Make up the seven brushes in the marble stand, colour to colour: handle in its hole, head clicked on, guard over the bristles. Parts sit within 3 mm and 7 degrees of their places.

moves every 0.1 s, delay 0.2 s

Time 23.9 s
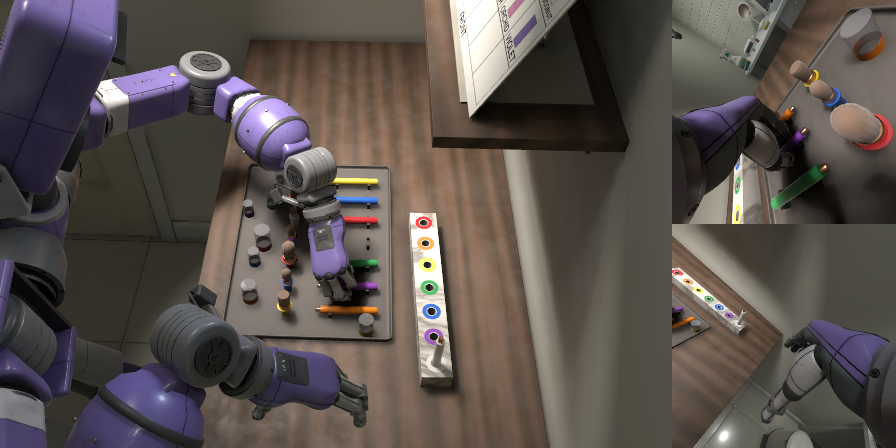C550 R488698344500600500599500513096t515488623i521606624m504606625r487607622e422679285 L499758431537593498505500600017t515469624i524436625m506439625r490460566e435706509

Lt500501500i500504500m500505500
Li500504501m500500499
Li500504500
Li500505500
Li500507500
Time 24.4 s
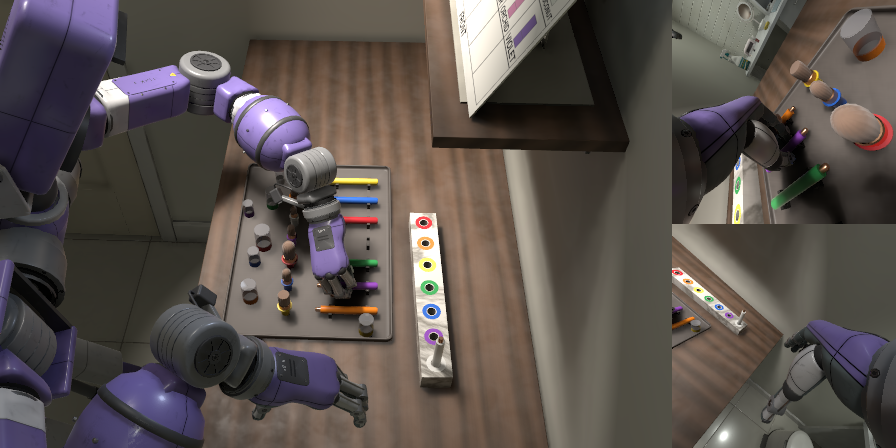C550 R488698344500600500599500513096t515488623i521606624m504606625r487607622e422679285 L499758431537593498505500600012t515470625i524442626m507443625r490460566e435706509

Lt500498500i500503500
Lt501490498i499503498m500503499r500500499
Lt502482495i498506496m499506498r500500497
Lt503477492i497509494m499508496
L501496500500499501500t502483494i497509495m499506497r500500497
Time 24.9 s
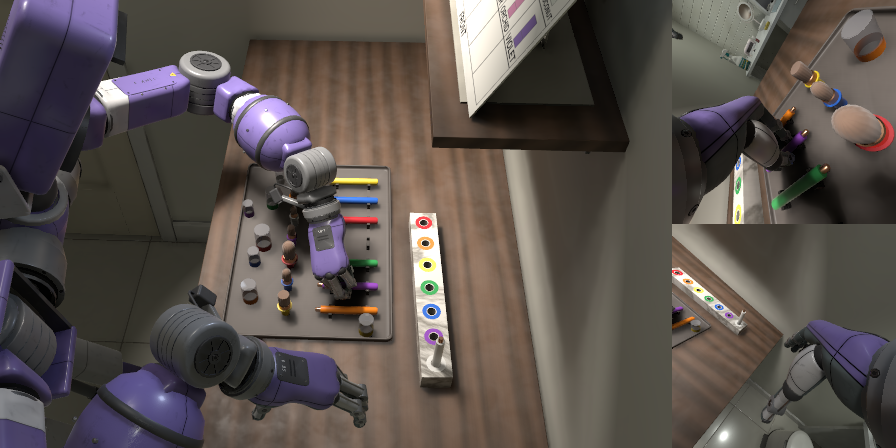C550 R488698344500600500599500513096t515488623i521606624m504606625r487607622e422679285 L499758431537593498505501600010t515469625i524445627m506443624r490460566e435705509

L501487500499498502500t501488496i498508497m500504498r500500497
L504479498496496504500
L509475496493492508500r500500497
L513476493491490510500r500500497
L516479492490489511500e510494492
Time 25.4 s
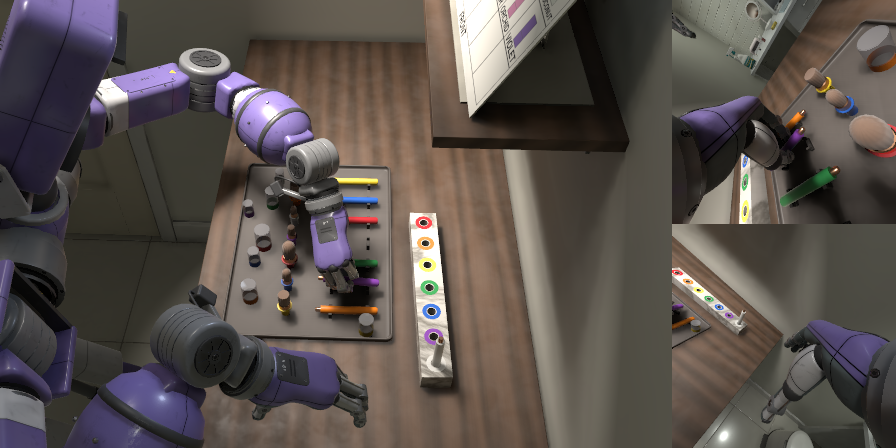C550 R488698344500600500599500513096t515488623i521606624m504606625r487607622e422679285 L500752431533594496500504600008t515467624i524445625m506443624r490459561e435704509

L515484492490489511500r500499497e509496492
L513487493490489511500e508499492
L512488493490489512500e506501493
L511490494490489511500r500499499e506501493
L511490494489489511500
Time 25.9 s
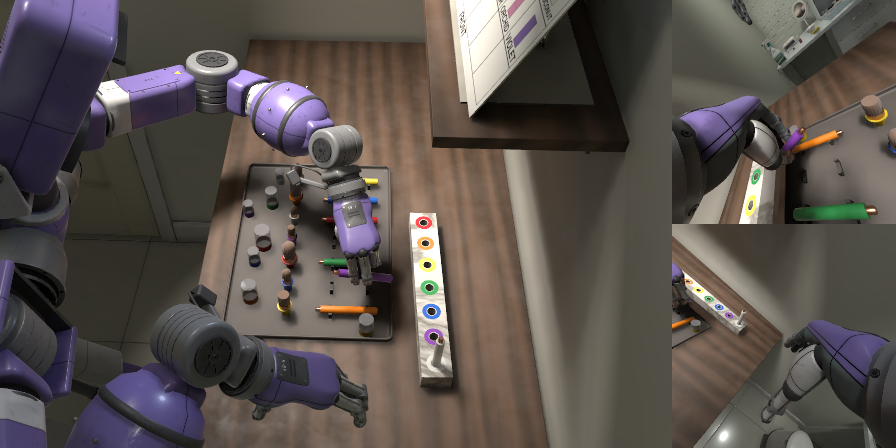C550 R488698344500600500599500513096t515488623i521606624m504606625r487607622e422679285 L507743426515598483477520595008t515467624i524445625m506443624r490459557e440702505

L510492494490489511500
L510494494490489511500
L510493495490489511500
L509494495490489511500
L509495494490489511500
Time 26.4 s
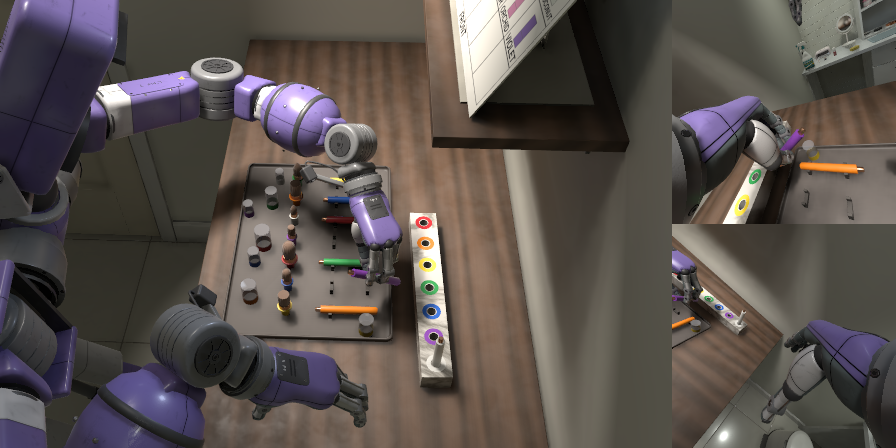C550 R488698344500600500599500513096t515488623i521606624m504606625r487607622e422679285 L512738422499594466453530583008t515467624i524445625m506443624r490458556e442703502

L510496494490488511500
L510497495490488511500
L510497495490489511500
L510498494490489512500
L511498494490489511500e503501495
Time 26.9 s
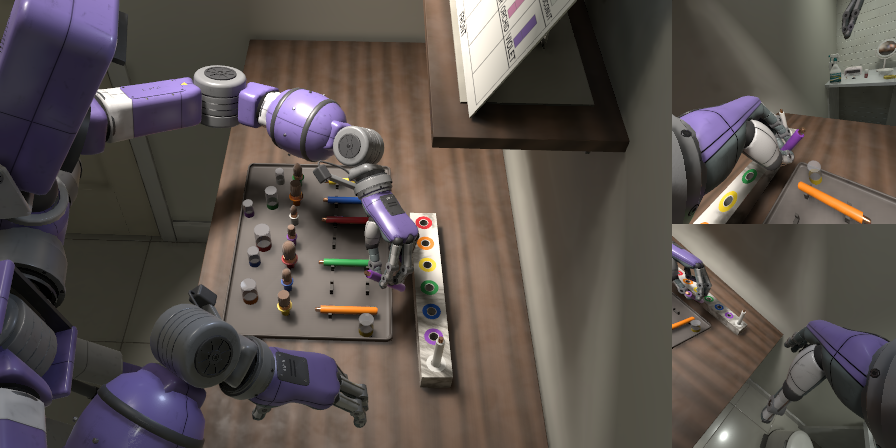C550 R488698344500600500599500513096t515488623i521606624m504606625r487607622e422679285 L516735419489585448431531565008t515467624i524445625m506443624r490458556e443705499

L511499494490489511500
L511499493490489511500
L511501493490489511500
L513500493490489511500
L514501492490488512500
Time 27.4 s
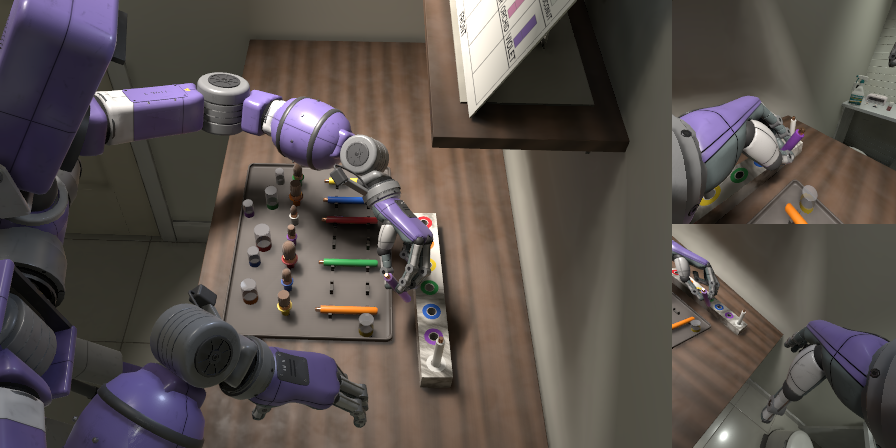C550 R488698344500600500599500513096t515488623i521606624m504606625r487607622e422679285 L523734414485569429412524542008t515467624i524445625m506443624r490458556e445708495

L515501490490489511500
L517503490490489511500
L518504488490489511500
L520505487491489511500
L519505488492491509500
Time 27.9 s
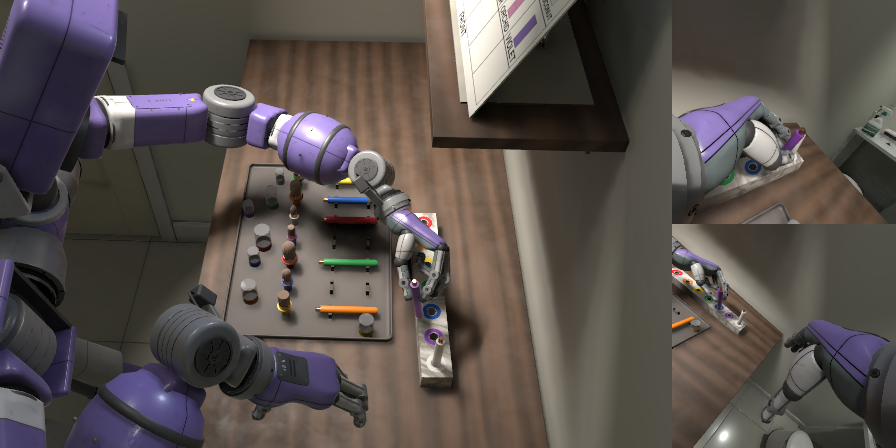C550 R488698344500600500599500513096t515488623i521606624m504606625r487607622e422679285 L530734409487553416403511522008t515467624i524445625m506443624r490458556e447710491

L516505490494493506500t502487496i498508497r500499500
L510505494497495504500
L505502497
hold
hold
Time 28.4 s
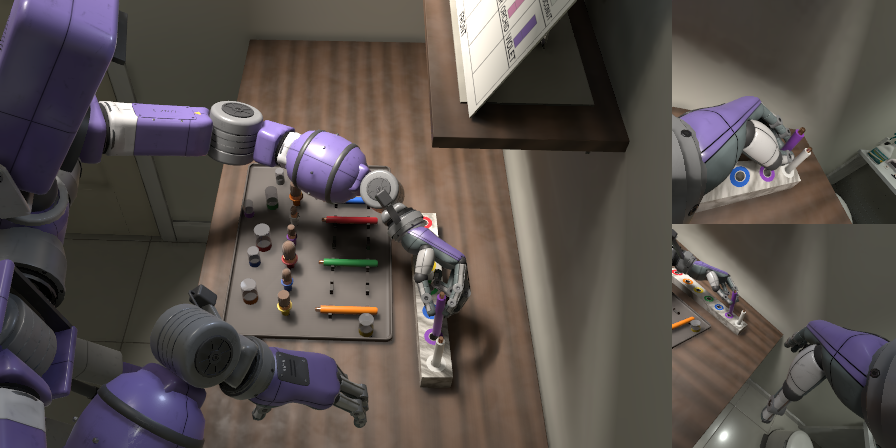C550 R488698344500600500599500513096t515488623i521606624m504606625r487607622e422679285 L539736404492542409400500508008t515467624i524445625m506443624r490457556e451712481

hold
L498504499502500500500
L496509498504500501500
L497513498e501499501
L499514499
L500515500
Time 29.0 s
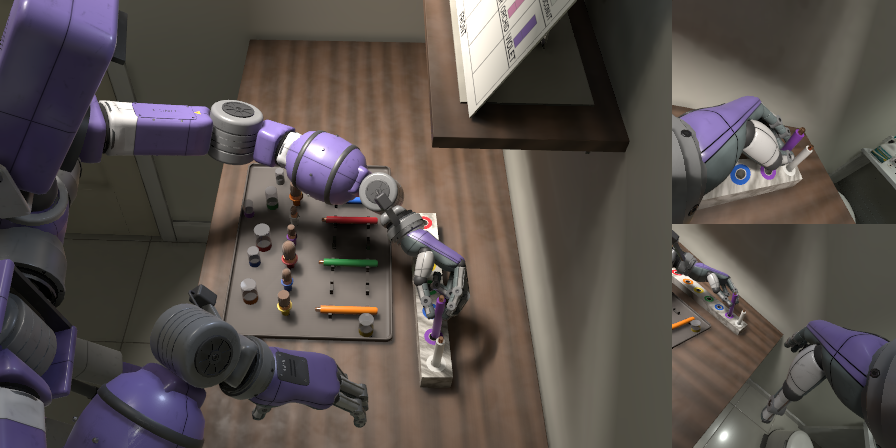C550 R488698344500600500599500513096t515488623i521606624m504606625r487607622e422679285 L538738403492545411400499508008t515467624i524445625m506443624r490457556e451711482

L500514500
L500511500
L500508500
L500504500
hold
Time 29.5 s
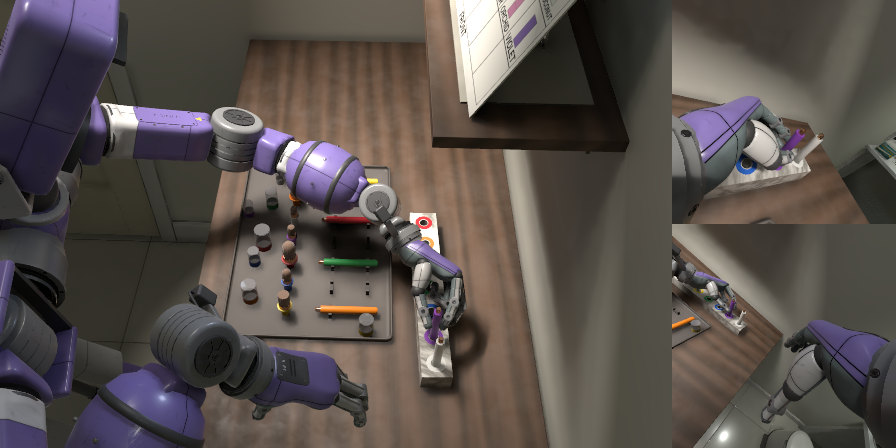C550 R488698344500600500599500513096t515488623i521606624m504606625r487607622e422679285 L538745403492545411400498508008t515467624i524445625m506443624r490457556e450715480

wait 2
Lt501494498i499504498m500502499
L500501500t499500500i500501500m500501500
Lt500501500i500499500m500499500
L500500500t500501500i500498500m500498500
L500499501t500501500i500497500m500497500
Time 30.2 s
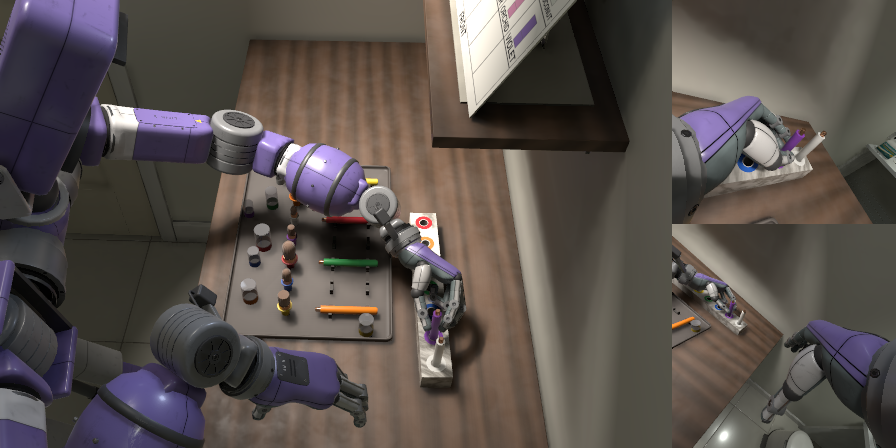C550 R488698345500600500599500513096t515488623i521606624m504606625r487607622e422679285 L538746403492545411400499508010t514468624i524444626m506443624r490457556e450715479

L500498502t500502500i500497500m500497500
L499495508501501499500t501508500i500489500m500491501r500502504
L497493515502503497500t501509500i500487500m500489501r500501505
L493492525505505494500t501506500r500501505
L489494532507508492500r500501505
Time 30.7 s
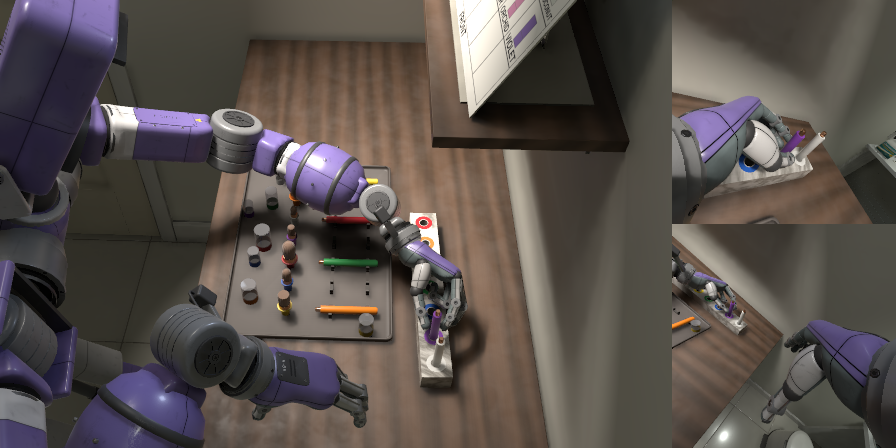C550 R488698344500600500599500513096t515488623i521606624m504606625r487607622e422679285 L537745405492546412400500509022t515473624i524437626m506436624r490458558e450715482

L488494536508510490500m500498500r500501505
L487496534509512490500r500501504e491494519
L488495530510512489500e493491517
L490495526510512489500
L490496524510512489500
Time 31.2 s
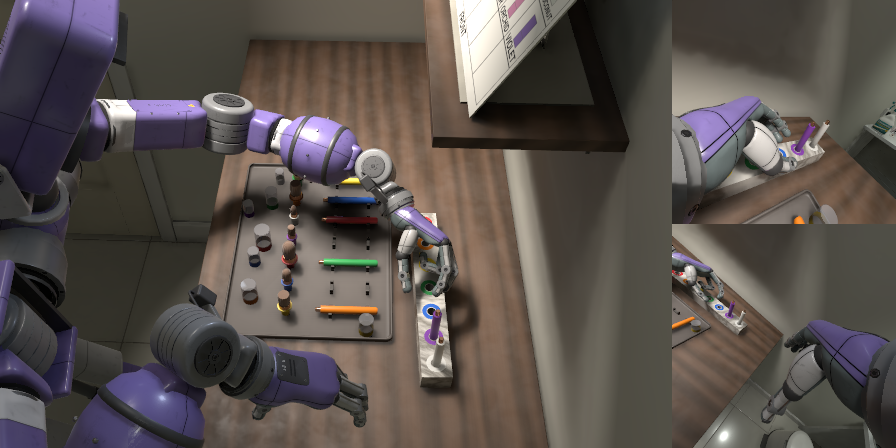C550 R488698345500600500599500513096t515488623i521606624m504606625r487607622e422679285 L532742421487558420404512524033t515477624i524428626m506429625r490459565e446713491

L491496522510511489500
L491497520510511488500
L492497519510512488500
L492498517510512489500
L491498518510512489500
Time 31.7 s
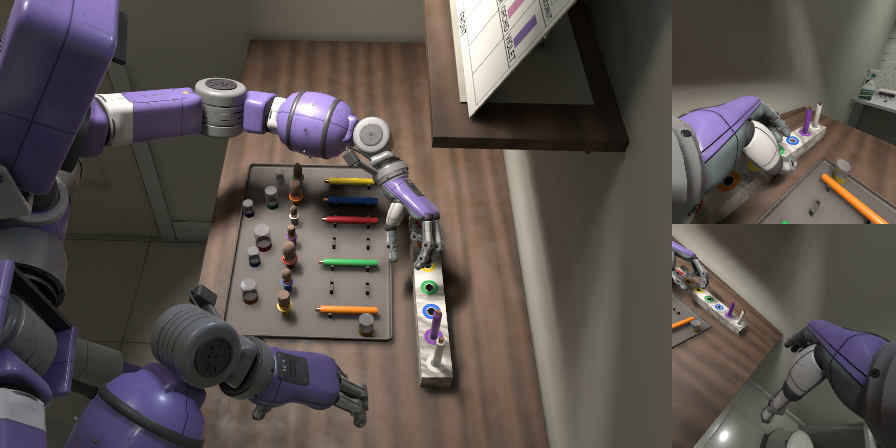C550 R488698345500600500599500513096t515488623i521606624m504606625r487607622e422679285 L526741435487576437417526549034t515477624i524428626m506429625r490459566e443710498

L491498517510512489500
L491498516510512489500
L491499515510511489500
L491500516510511489500
L491500516510512489500e494493509
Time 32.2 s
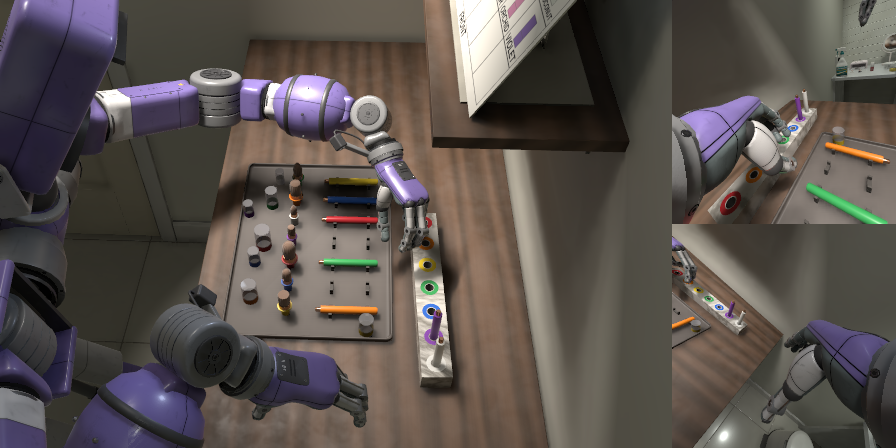C550 R488698345500600500599500513096t515488623i521606624m504606625r487607622e422679285 L522740444491588453434530569034t515477624i524428626m506429625r490459566e441707501

L490501516510512489500e493493510
L489502516510512489500e492495511
L489502517510512489500e491496511
L489503518510511488500
L488503518509511489500
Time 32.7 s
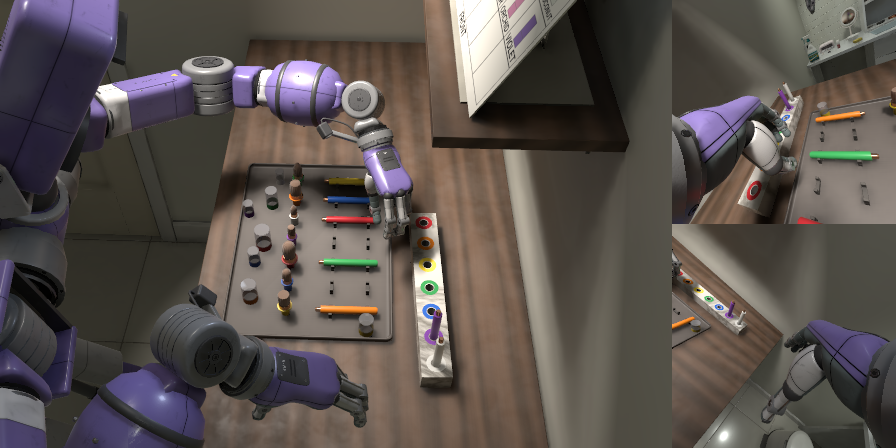C550 R488698344500600500599500513096t515488623i521606624m504606625r487607622e422679285 L517741453502596471457527586034t515477624i524428626m506429625r490459566e437705507

L487505520509511489500
L487506522510511489500
L484508524510512489500
L482509527510512489500
L481511531510511489500
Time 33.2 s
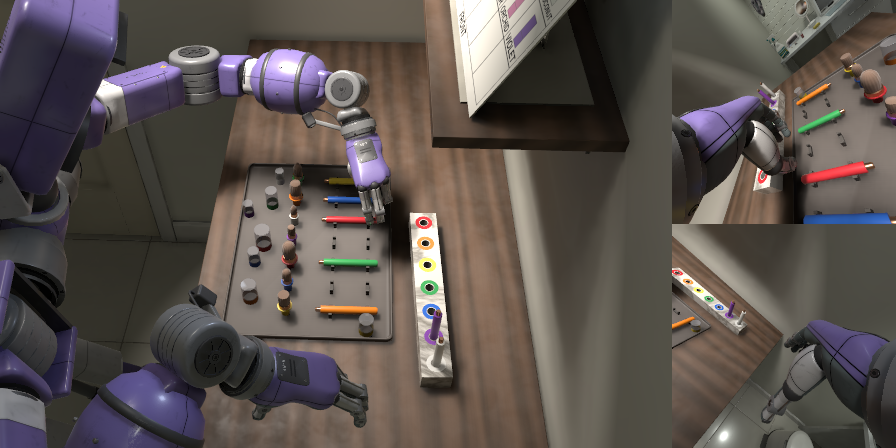C550 R488698344500600500599500513096t515488623i521606624m504606625r487607622e422679285 L511743464519597486481517597034t515477624i524428626m506429625r490459566e430704513

L481512532509510490500e475497516
L483512528507508493500e479496513
L487510521505506495500
L493506511
hold
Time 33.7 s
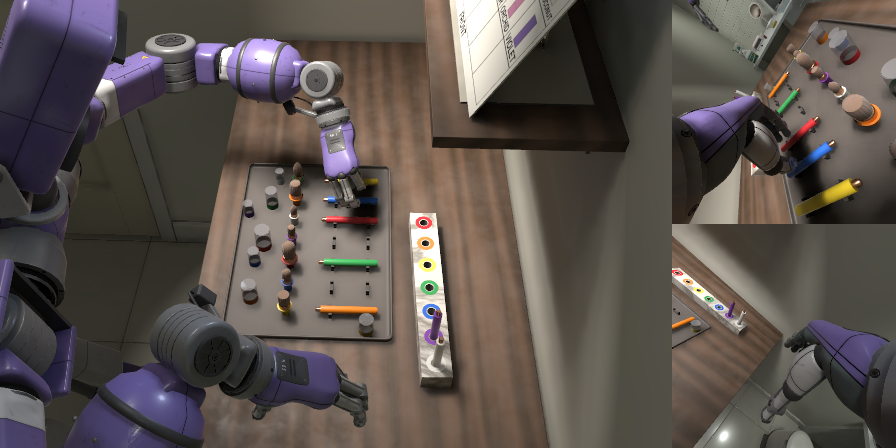C550 R488698345500600500599500513096t515488623i521606624m504606625r487607622e422679285 L503749480536593497501503600034t515477624i524428626m506429625r490459566e418703522

L501500500500500500500
hold
hold
L500508500t500497500i500504500m500502500
L500517501t500495500i500506500m500504500
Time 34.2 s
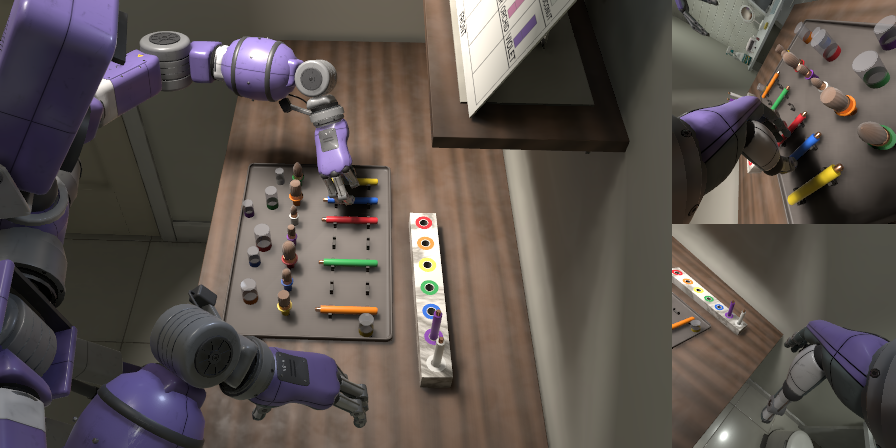C550 R488698344500600500599500513096t515488623i521606624m504606625r487607622e422679285 L501750483538593498504500600034t515477624i524428626m506429625r490459566e416703523

L500520501m500504500
L500516500t500496500i500506500m500504500
L500509499t500496500i500506500m500504500
Lt500496500i500506500m500504500
Lt500496500i500506500m500504500
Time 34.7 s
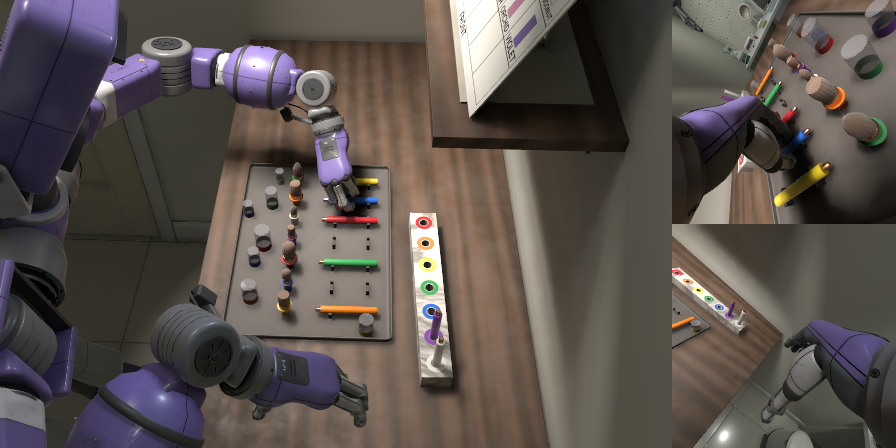C550 R488698345500600500599500513096t515488623i521606624m504606625r487607622e422679285 L501757483538593498504500600024t515473624i524435626m506433625r490459566e416706522

Lt500496500i500506500m500505500
Lt499496500i500506500
Lt499500500m500505500
Li499501499m500505500
Lm500505500
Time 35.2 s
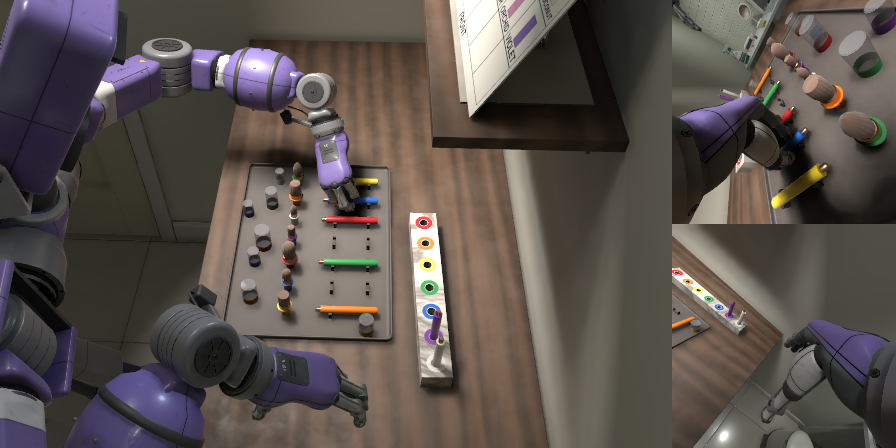C550 R488698344500600500599500513096t515488623i521606624m504606625r487607622e422679285 L501758483538593498504501600012t515468625i524442626m506440625r490459566e416706522

Lm500505500
Lt501493498i499505499m500501499
L500499500t501486496i499509498m500504497r500500498
L501493499500499501500t502479493i498512496m499507495r500500497
L502486495499498502500t502479493m499509496
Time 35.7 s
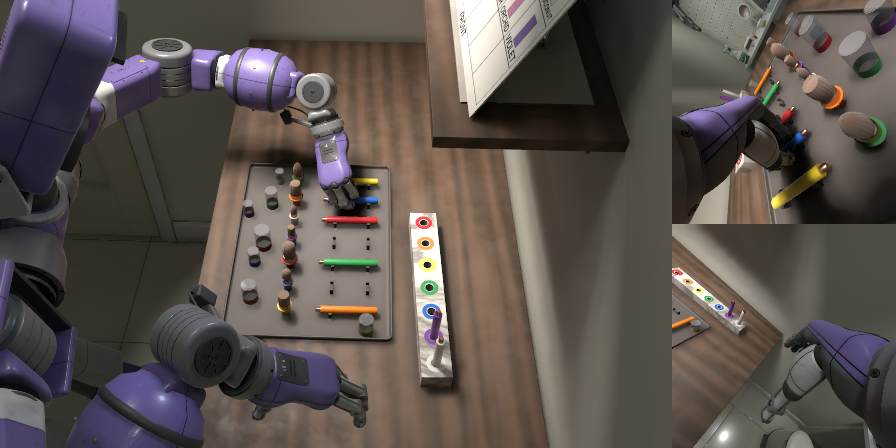C550 R488698344500600500599500513096t515488623i521606624m504606625r487607622e422679285 L501758483538593498504500600010t515469624i524444626m506444626r490459566e416706522

L506481486496496504500r500500497
L510479478494494507500r500500497
L514478473492491510500
L514479472490489512500r500500497e521494489
L513482475490489512500
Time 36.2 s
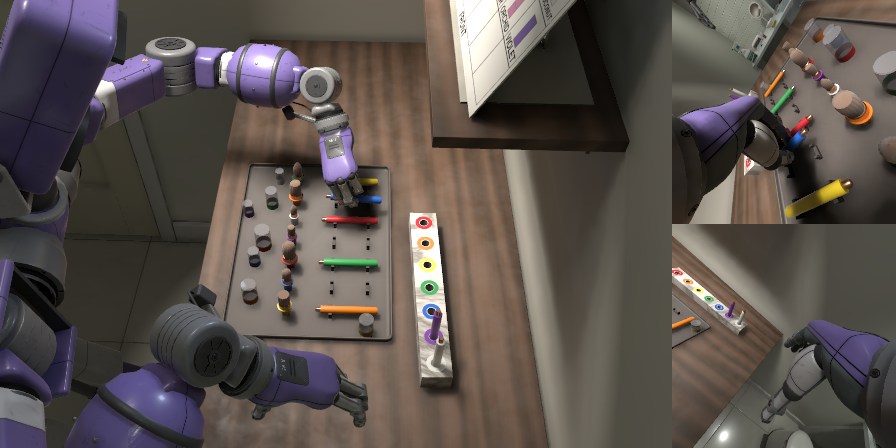C550 R488698345500600500599500513096t515488623i521606624m504606625r487607622e422679285 L503751478532595495499505600007t514467624i524445626m506444625r490459561e420705520

L512483478489488511500
L511487480489488512500t503480493r500499498
L510488483490489512500
L510490483490489511500
L509491484490489511500m500508496r500499499
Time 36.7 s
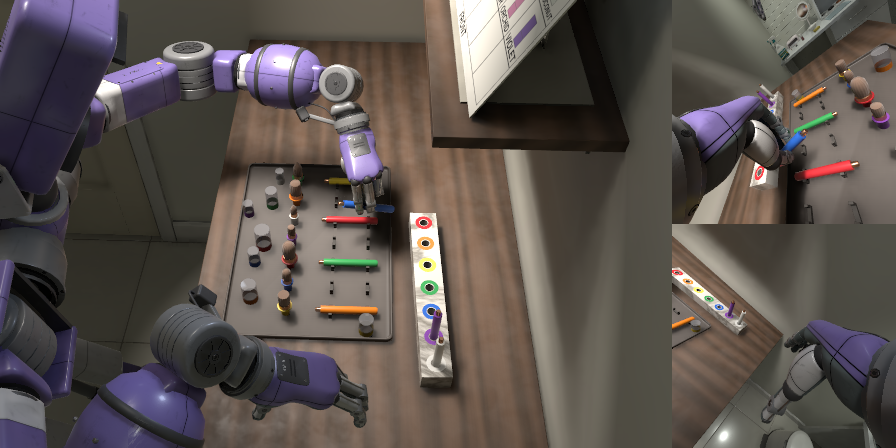C550 R488698345500600500599500513096t515488623i521606624m504606625r487607622e422679285 L509741465513597482475521595007t514467624i524445626m506444625r490459558e429703514

L509492485490488512500
L509492486490488511500
L509493486490489511500
L509494487489489511500
L509495487489488511500
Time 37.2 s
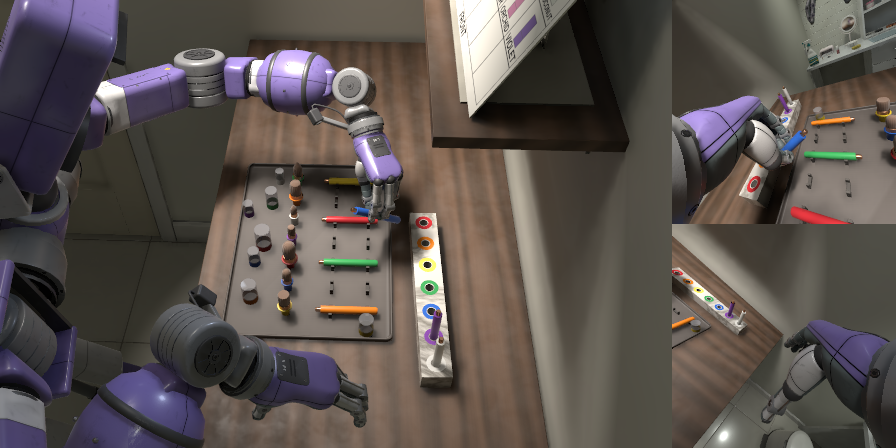C550 R488698344500600500599500513096t515488623i521606624m504606625r487607622e422679285 L514736455498594465451529582007t514467624i524445626m507444625r490458556e434704510

L509496487490488512500e504500496
L509496486490489512500
L510496485490489511500
L510497485490488511500
L510498485489488512500
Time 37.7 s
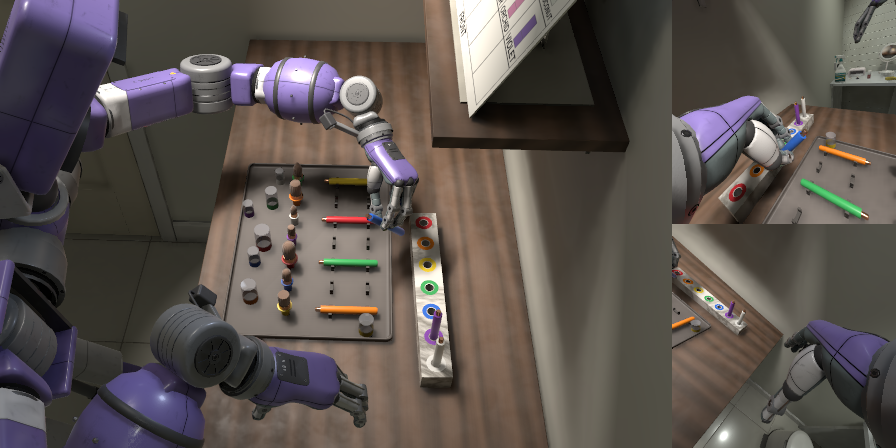C550 R488698344500600500599500513096t515488623i521606624m504606625r487607622e422679285 L518733447487583446429530563007t514467624i524445626m507444625r490458556e437705507

L510500484489489511500
L512501483490489511500
L513501482490488511500
L513502480490488511500
L515504478490488512500
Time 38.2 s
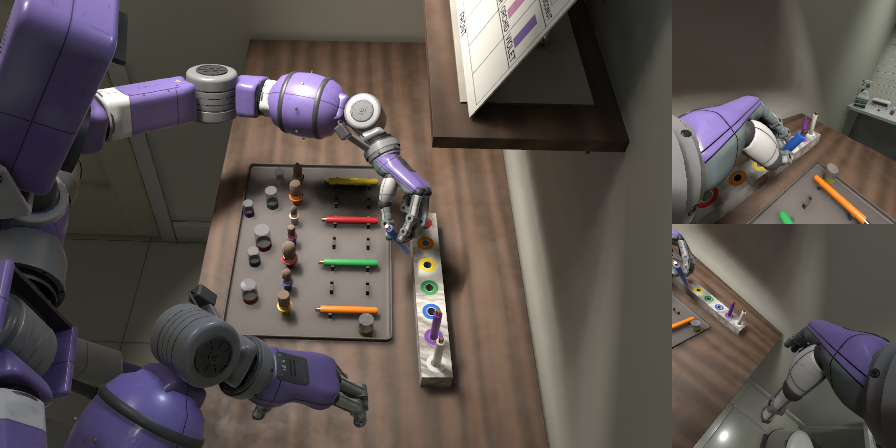C550 R488698345500600500599500513096t515488623i521606624m504606625r487607622e422679285 L524732437484566427410522539007t514467624i524445626m507444625r490458556e440708502

L517505475490489512500e510502485
L519507472490489511500e512502481
L520508470491490510500
L518508473492491508500t504480493m499509495r499499499
L513507480495493506500
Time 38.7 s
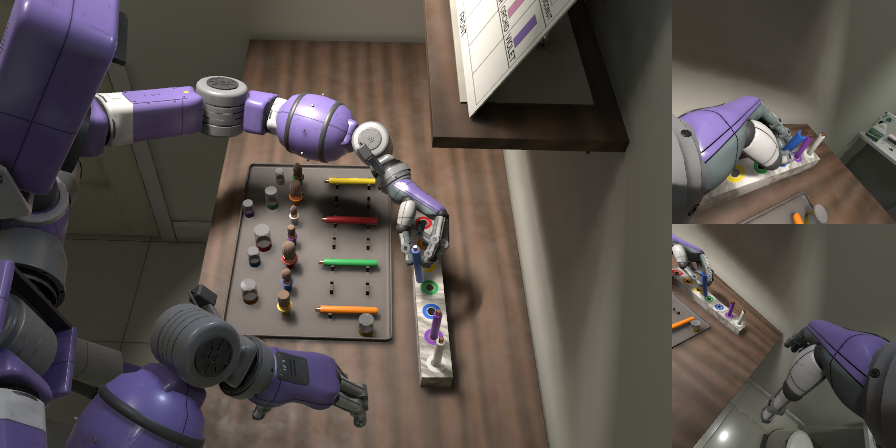C550 R488698345500600500599500513096t515488623i521606624m504606625r487607622e422679285 L532733425488550414402508518007t514467624i524445626m507444625r490458556e444710495

L507504490
L503501497499499500500
hold
L500500500500500500500
hold
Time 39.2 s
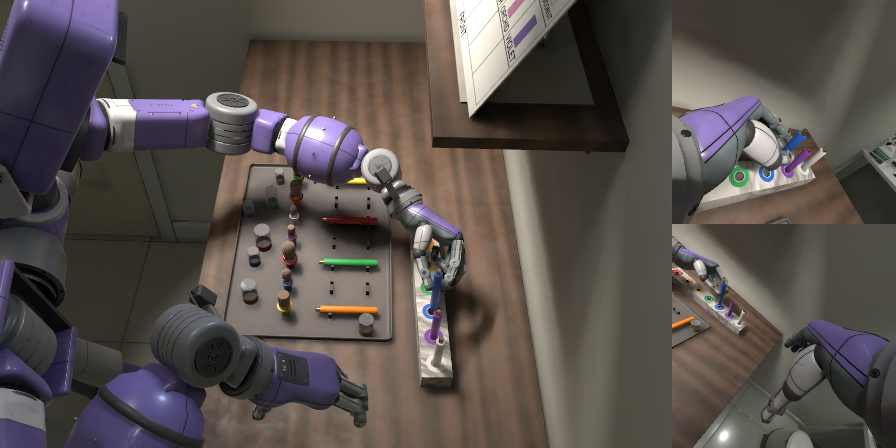C550 R488698344500600500599500513096t515488623i521606624m504606625r487607622e422679285 L538736416492542409400500509007t515467624i524445626m507445625r489457556e448712487

hold
L499505500500500501500
L498510500
L498514500500500501500
L500514500
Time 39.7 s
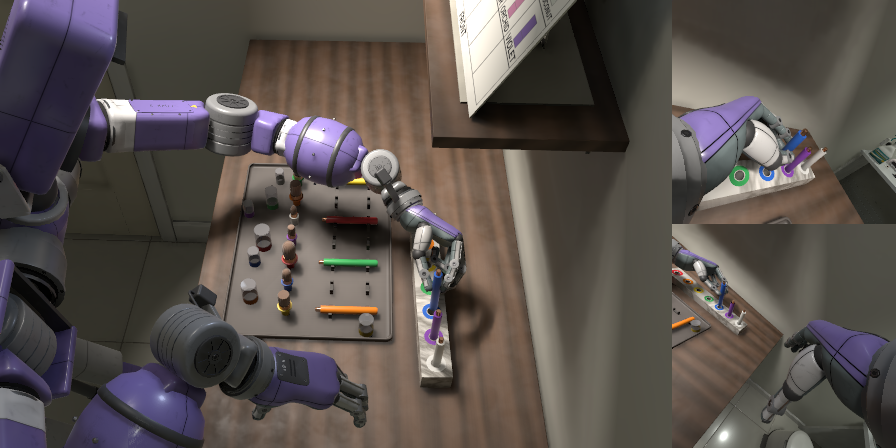C550 R488698344500600500599500513096t515488623i521606624m504606625r487607622e422679285 L538737416492541409400499509007t515467624i524445626m507445625r489457556e448712487

L500515500
L500515500
L500511500
L500508500
hold
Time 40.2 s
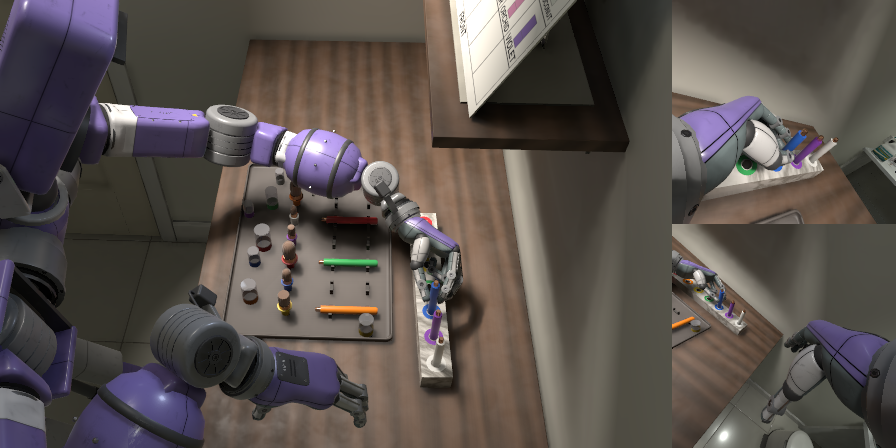C550 R488698344500600500599500513096t515488623i521606624m504606625r487607622e422679285 L538745416492541409400499509007t515467624i524445626m507445625r489457556e447717484

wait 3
L500500500t502484495i498508497m499506497
L500501500t501495499i499503499m500502499
Lt500501500i500499500m500499500
L500500501t500501500i500499500m500499500
L500499501t500502500i500498500m500498500
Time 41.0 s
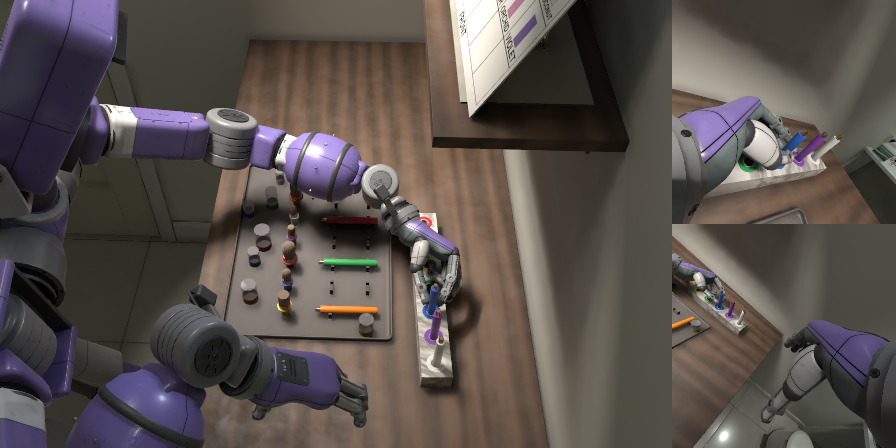C550 R488698344500600500599500513096t515488623i521606624m504606625r487607622e422679285 L538746416492541409400499509008t515468624i524444626m506444625r489457556e447717484

L500498502t500502500i500498500m500498500
L500493506501502498500t500505500i500493500m500493500r500501502
L499489511503504496500t500510499i500487499m500488500r500501505
L496487516506506493500t500508500i500488500m500488501
L491490518508509491500t500504500i500492500r501501505
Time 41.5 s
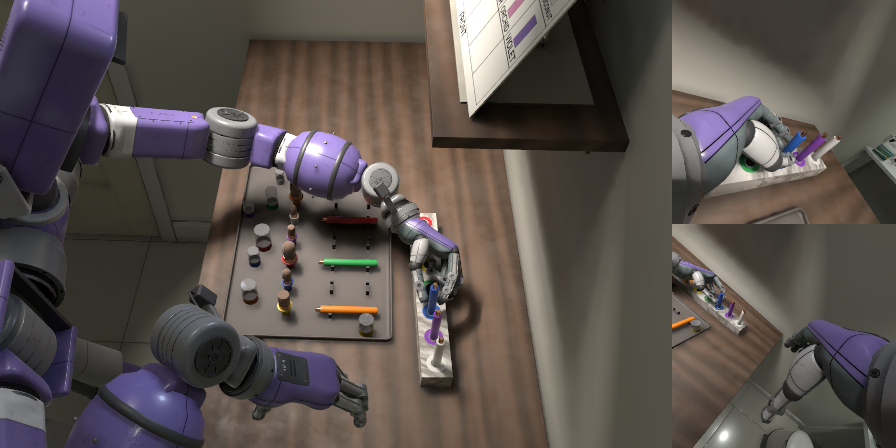C550 R488698344500600500599500513096t515488623i521606624m504606625r487607622e422679285 L538745417491542410400500510015t515471625i524441626m507441625r489457556e447717484

L489493517509511490500m500497500r501501505e498490513
L489496515510511489500
L489498512510511488500r500501504
L489499510510511489500
L489500509510511489500
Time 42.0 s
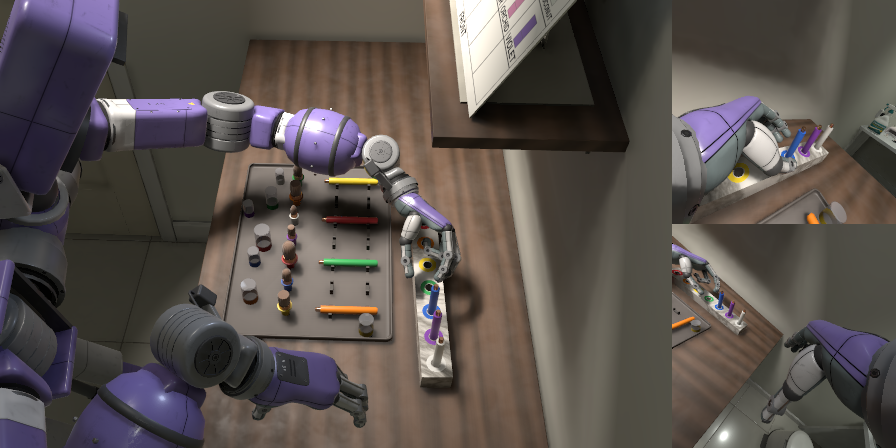C550 R488698344500600500599500513096t515488623i521606624m504606625r487607622e422679285 L533741426486557419404513526034t515478624i524429626m507429625r490459564e446712491

L490500508510511489500
L490501506510512489500
L491501506510511489500
L491502505510511489500
L490502504510511488500
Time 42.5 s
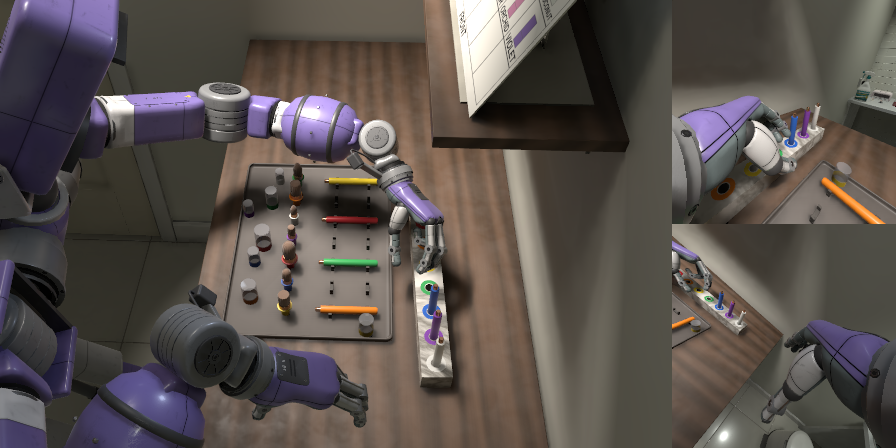C550 R488698344500600500599500513096t515488623i521606624m504606625r487607622e422679285 L527742432484575436418526551034t515478624i524429626m507429625r490459566e445710495

L490502504510512488500
L490502504510511489500
L490502503510511489500
L490502503510511489500
L489502503510511489500e496493508
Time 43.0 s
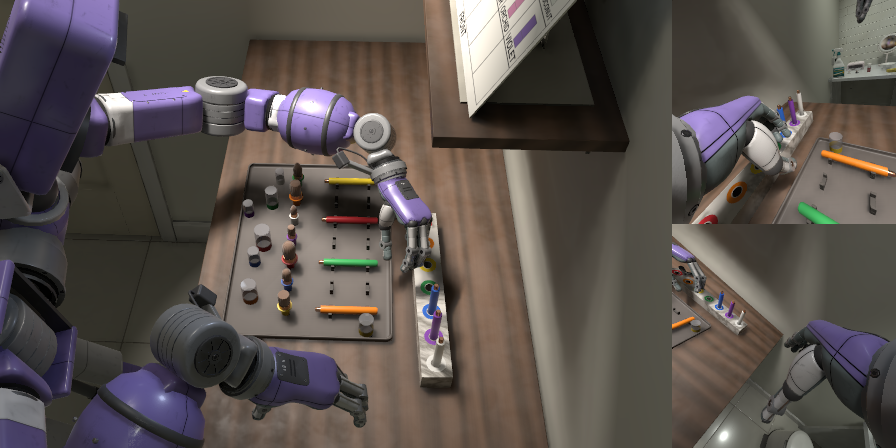C550 R488698344500600500599500513096t515488623i521606624m504606625r487607622e422679285 L523743435490587452435531570034t515478624i524429626m507429625r490459566e444709497

L489502503510511489500e496493509
L489502503510511489500e495495508
L488503503510511489500e495497508
L487502503510512488500e494496509
L487504504510511489500
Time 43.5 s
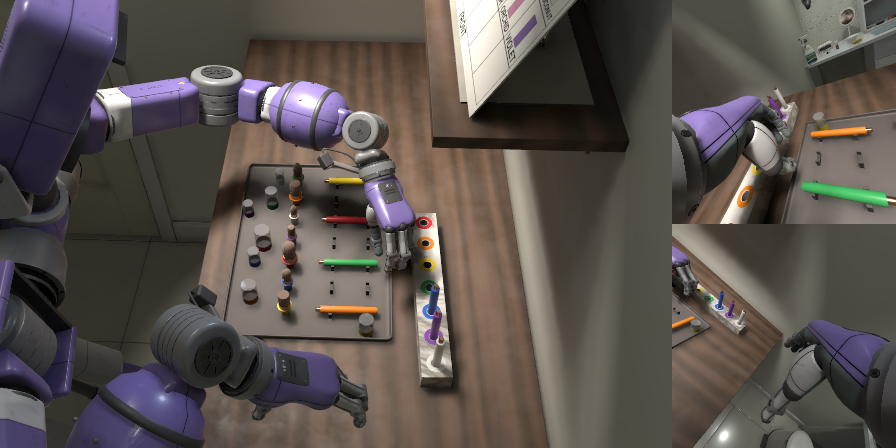C550 R488698344500600500599500513096t515488623i521606624m504606625r487607622e422679285 L517745437502596471457527586034t515478624i524429626m507429625r490459566e441706501

L486503504509511489500
L485503504509511489500
L483504505510511489500
L482505506510511489500
L480506507510511489500
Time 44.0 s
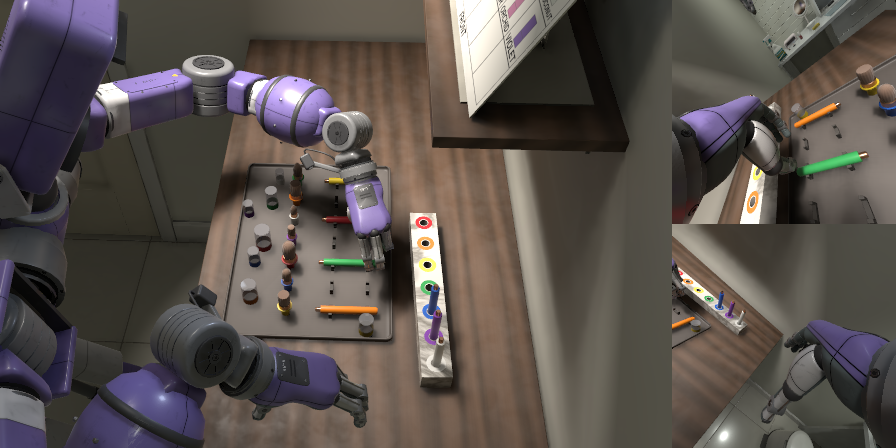C550 R488698344500600500599500513096t515488623i521606624m504606625r487607622e422679285 L511746440519597486482517597034t515478624i524429626m507429625r490459566e437705507

L479506508509510490500
L481506507507508493500
L485505505505506495500
L493503502
L498501501
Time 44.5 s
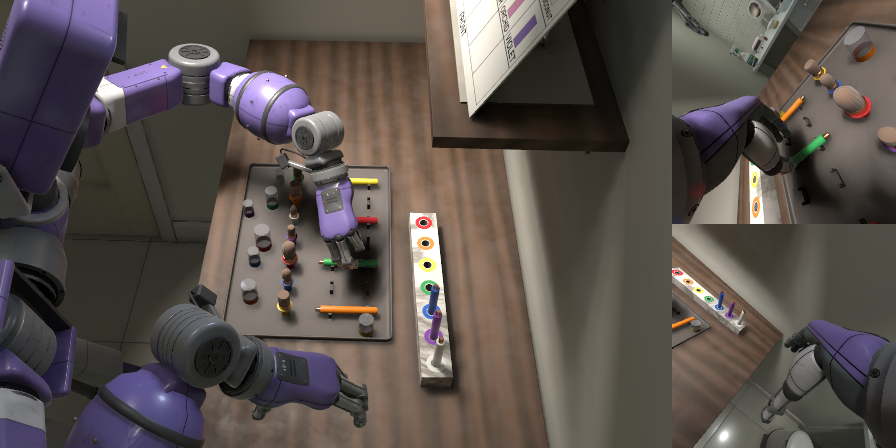C550 R488698345500600500599500513096t515488623i521606624m504606625r487607622e422679285 L501749444535594498502502600034t515478624i524429626m507429625r490459566e430704514

L500500500500500500500
hold
L500501500t500497500i500504500m500502500
L501509500t500495500i500506500m500505500
L501518500500501500500t500495500i500506500e501505498
L500520499t500495500i500507500m500505500e500506498
